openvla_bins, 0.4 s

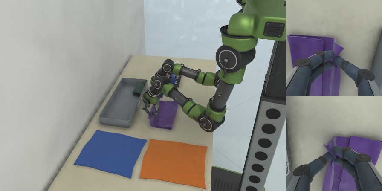R 102 5 1819, 8 83 56, 100 -4 -7, 0, tips 0 -10 146, 12 5 146, -12 5 147. L 49 112 1644, 7 84 54, -95 -10 28, 0, tips 0 8 145, 12 -8 146, -12 -9 146. Base. Camera 1080, -4 -83 -55

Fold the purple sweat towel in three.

160 129 118 127 117 128 0 128 128 128 128 128 128 128 128 128 161 132 119 129 126 131 0 128 128 128 128 128 128 128 128 128 128 128 128
